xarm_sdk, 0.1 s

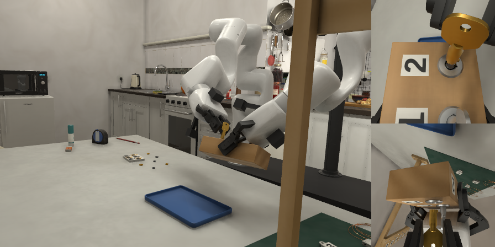R 540 -38 196, 36 83 -42, -89 19 -41, 21. L 575 48 146, 43 -58 -69, -89 -16 -42, 80. Camera 1143 513 325, -65 -74 -15, -75 66 3
right.set_servo_cartesian([539.9, -37.9, 196.0, -135.7, 54.5, -63.4])
right.set_gripper_position(200)
left.set_servo_cartesian([575.2, 48.0, 145.8, -148.7, -35.6, -99.3])
left.set_gripper_position(761)

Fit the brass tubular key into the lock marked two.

right.set_servo_cartesian([540.7, -37.2, 194.1, -136.5, 54.4, -64.1])
right.set_gripper_position(2)
left.set_servo_cartesian([575.0, 48.1, 147.1, -148.7, -35.7, -99.3])
left.set_gripper_position(667)
